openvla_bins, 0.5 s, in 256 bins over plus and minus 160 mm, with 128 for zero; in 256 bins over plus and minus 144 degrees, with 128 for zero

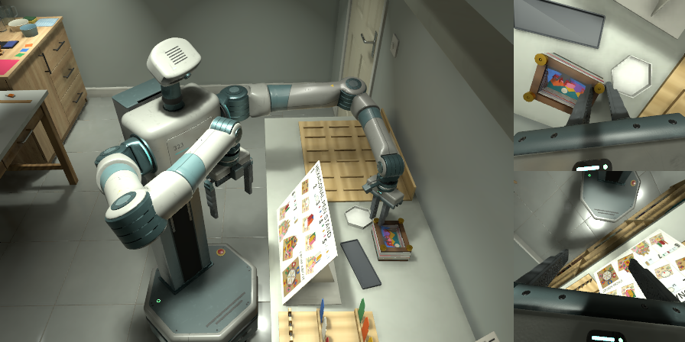R -76 91 1237, 2 75 67, 71 -48 52, 128. L 443 176 1510, 2 75 67, -57 -53 62, 29. Base. Camera 1227, -3 -75 -67

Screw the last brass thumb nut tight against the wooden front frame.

128 128 128 128 128 128 255 128 128 128 128 128 128 0 128 128 128
